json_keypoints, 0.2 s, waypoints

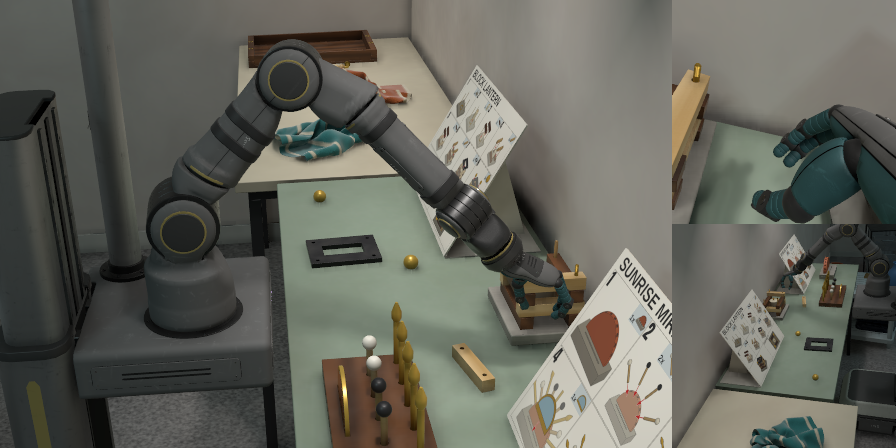R 589 -26 107, 14 28 -95, 90 -44 0, 35, tips 12 16 104, 17 63 105, 3 63 105. Base. Camera 205 -1264 836, 5 91 -42, 100 -7 -3
{"arm": {"points": [572.6, -59.5, 221.3, 564.8, -14.1, 107.2, 613.9, -38.1, 107.4], "thumb": [12.5, 15.7, 104.2], "index": [17.4, 62.9, 105.4], "middle": [3.2, 63.1, 105.2]}, "base": [0.0, 0.0, 0.000]}

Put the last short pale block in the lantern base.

{"arm": {"points": [549.6, -84.9, 215.0, 529.4, -43.4, 101.0, 583.1, -51.9, 101.3], "thumb": [12.6, 15.4, 104.2], "middle": [3.2, 62.7, 105.1]}, "base": [0.0, -0.2, 0.000]}
